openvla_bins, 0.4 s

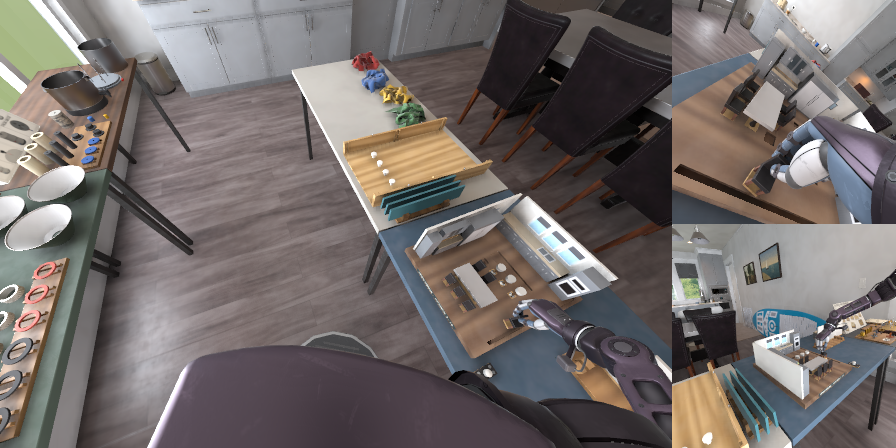R 502 252 609, -1 47 88, -20 -86 46, 2, tips 13 31 104, 20 46 105, 5 45 105, -8 34 54, -18 33 48. Base. Head 10 58. Camera 733, 0 -53 -85

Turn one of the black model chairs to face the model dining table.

128 107 95 128 128 128 0 128 127 128 128 128 128 128 128 128 128 128 127 128 128 127 128 128 128 128 128
